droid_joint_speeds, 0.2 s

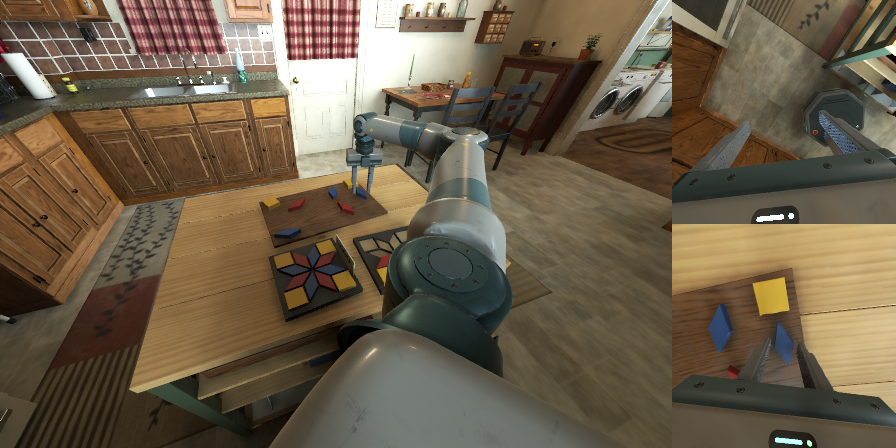R joints 86 89 -90 70 -89 86 36, 422 -804 36, -1 0 -100, -81 -59 0, 49. L joints 2 113 17 126 120 -90 39, 377 438 259, 0 0 -100, 0 -100 0, 128. Torso joints 605. Base. Head -59 41. Camera 97 -73 538, 39 -64 -66, -85 -52 0

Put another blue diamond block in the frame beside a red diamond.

[0.00, 0.00, 0.00, -0.02, 0.00, 0.01, -0.01, 0.81, 0.00, 0.00, 0.00, 0.00, 0.00, 0.00, 0.00, 0.00, 0.000, 0.000, 0.000, 0.00, 0.00, 0.00]
